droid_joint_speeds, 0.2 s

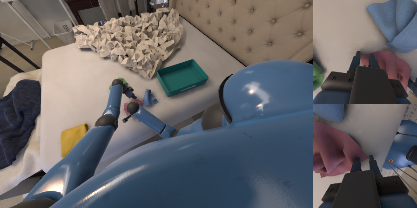R joints -31 2 103 -5 -103 99, 413 -43 30, 8 -6 -100, -93 -36 -5, 27. L joints -22 42 41 19 -75 -62, 620 -77 34, 1 -35 -94, -99 -16 5, 28. Torso joints 586. Base. Camera 88 -29 809, 42 -22 -88, -45 -89 0

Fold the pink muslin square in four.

[0.02, 0.00, -0.12, 0.00, 0.13, 0.00, 0.71, 0.00, 0.12, -0.35, 0.02, 0.22, -0.08, 0.70, 0.000, 0.000, 0.000, 0.00]
